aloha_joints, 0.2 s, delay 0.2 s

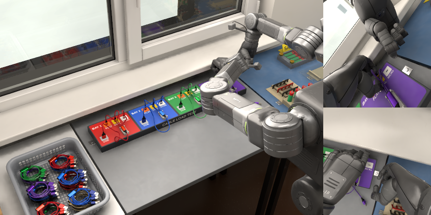R joints 85 2 -33 1 48 -90 21, 603 -156 73, -66 42 -62, 64 -13 -76, 9, tips 18 30 106, 17 64 108, 6 43 74, -10 40 66, -21 39 59. L joints 76 0 -90 55 29 -47 54, 660 -83 40, 25 5 -97, -90 39 -21, 6, tips 17 -32 107, 18 -61 108, 7 -44 74, -10 -40 67, -21 -39 60. Torso joints 244. Base. Camera -462 888 1160, 64 -38 -67, -51 -86 0
[1.322, -0.009, -1.579, 0.962, 0.511, -0.829, 0.942, 0.06, 0.017, -0.032, 0.107, 0.018, -0.061, 0.108, 0.007, -0.044, 0.074, -0.010, -0.040, 0.067, -0.021, -0.039, 0.060, 1.477, 0.027, -0.572, 0.023, 0.829, -1.562, 0.363, 0.10, 0.018, 0.030, 0.106, 0.017, 0.064, 0.108, 0.006, 0.043, 0.074, -0.010, 0.040, 0.066, -0.021, 0.039, 0.059, 0.244, 0.000, 0.000, 0.000]

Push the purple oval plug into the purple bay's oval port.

[1.331, -0.021, -1.602, 0.947, 0.520, -0.824, 0.924, 0.04, 0.017, -0.034, 0.106, 0.018, -0.061, 0.107, 0.007, -0.044, 0.074, -0.010, -0.041, 0.067, -0.021, -0.039, 0.060, 1.471, 0.029, -0.572, 0.032, 0.829, -1.565, 0.367, 0.10, 0.018, 0.030, 0.106, 0.017, 0.064, 0.107, 0.006, 0.043, 0.074, -0.010, 0.040, 0.066, -0.021, 0.039, 0.059, 0.244, 0.000, 0.000, 0.000]
